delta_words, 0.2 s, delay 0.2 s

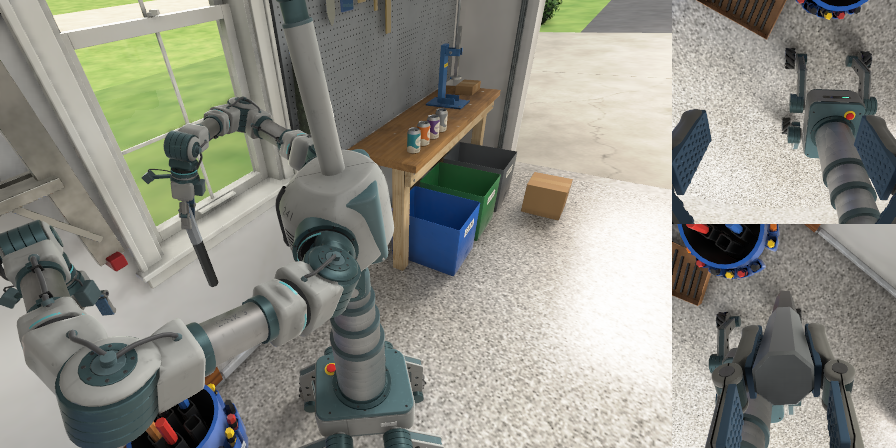R -462 540 843, -25 97 -1, -3 0 100, 29. L -507 532 451, 0 100 0, -4 0 100, 96. Base. Camera 1550, -5 57 82, 100 9 0

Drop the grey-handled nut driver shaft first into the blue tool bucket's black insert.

R right 1 up 1 tipaway 0 close 29 L right 1 up 1 tipaway 0 B514508499
